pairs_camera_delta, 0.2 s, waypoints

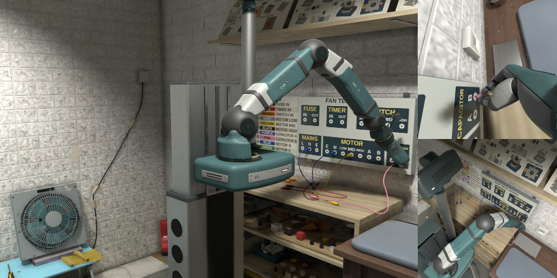R 743 87 1457, 45 37 81, 36 76 -54, 2, tips 16 34 124, 16 58 126, 6 45 63. Base. Camera 457, -1 -99 -14

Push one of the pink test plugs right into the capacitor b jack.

position x=+0 y=+0 z=+0 rotation rx=-0.1 ry=+0.1 rz=+0.0 grip=+5 thumb thumb_x=+0 thumb_y=-3 thumb_z=+0 index index_x=+0 index_y=+3 index_z=+0 middle middle_x=+0 middle_y=+0 middle_z=+0 | base forward=+0 left=+0 turn_left=+0.0
